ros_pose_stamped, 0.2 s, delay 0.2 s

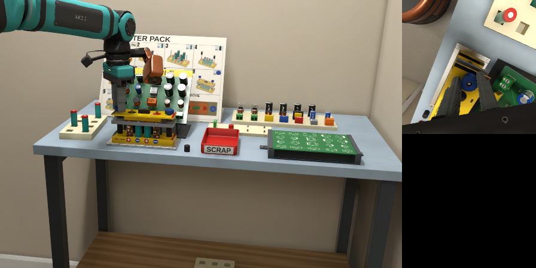R 567 -173 956, 0 0 -100, 78 62 -1, 24. Camera -696 -525 1312, 94 9 -32, 10 -99 3
pose: {position: {x: 0.5672, y: -0.1727, z: 0.9559}, orientation: {x: -0.435, y: -0.900, z: 0.003, w: 0.001}}
gripper: {position: 0.0245}

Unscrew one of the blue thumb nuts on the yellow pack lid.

pose: {position: {x: 0.5673, y: -0.1728, z: 0.9557}, orientation: {x: 0.024, y: -1.000, z: 0.002, w: -0.001}}
gripper: {position: 0.0000}
